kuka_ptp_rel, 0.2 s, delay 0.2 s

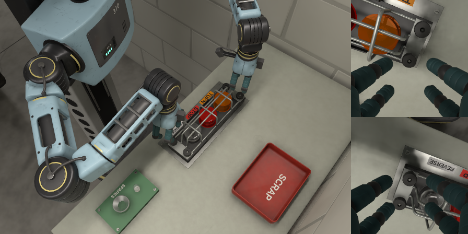R joints 79 55 -73 128 -90 100 160, 369 -168 116, 0 0 -100, -5 100 0, 36, tips 19 -26 131, 19 26 131, -19 26 131, -19 -26 131. L joints 94 24 -90 84 93 -92 -28, 512 75 116, 0 0 -100, -4 100 0, 37, tips 19 26 131, 19 -26 131, -19 -26 131, -19 26 131. Torso joints 679. Base. Camera 596 -530 927, -24 44 -87, 91 40 -5

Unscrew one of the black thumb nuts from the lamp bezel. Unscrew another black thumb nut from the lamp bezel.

R: PTP_REL {A1 -1.95, A2 0.12, A3 -1.50, A4 -0.04, A5 -2.81, A6 -1.75, A7 -0.14}
R: GRIP(32.2)
R: SET_thumb({thumb_x 0.0, thumb_y -2.5, thumb_z 1.2})
R: SET_index({index_x 0.0, index_y 5.1, index_z 1.1})
R: SET_middle({middle_x 0.0, middle_y 5.1, middle_z 1.1})
R: SET_ring({ring_x 0.0, ring_y -5.1, ring_z 1.0})
L: PTP_REL {A1 -1.74, A2 -0.52, A3 -0.51, A4 -1.30, A5 -1.25, A6 1.49, A7 -0.70}
L: GRIP(31.2)
L: SET_thumb({thumb_x 0.0, thumb_y 1.6, thumb_z 1.1})
L: SET_index({index_x 0.0, index_y -4.4, index_z 1.4})
L: SET_middle({middle_x 0.0, middle_y -4.4, middle_z 1.4})
L: SET_ring({ring_x 0.0, ring_y 3.9, ring_z 1.4})
